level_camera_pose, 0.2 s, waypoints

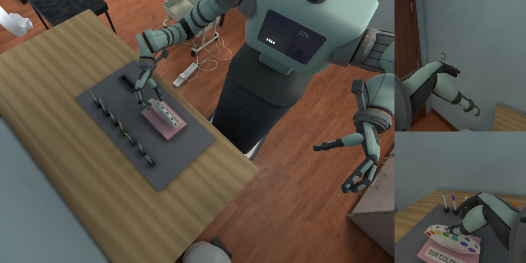R -100 692 398, 49 64 -59, -72 -8 -69, 36, tips 12 12 106, 17 69 107, 3 53 100. L 314 435 114, -76 54 -36, -19 35 92, 81, tips 13 10 103, 18 -89 104, 3 -89 105. Base. Camera 829, 7 92 39, 100 -8 0
R475673350549564441428492431036t500500500i500500500m500500500 L578609279424554464481535592081t500500500i500500500m500500500 B500500500

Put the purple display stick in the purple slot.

R475673350550563440428492431055t500481498i497518497m502483465 B500501500
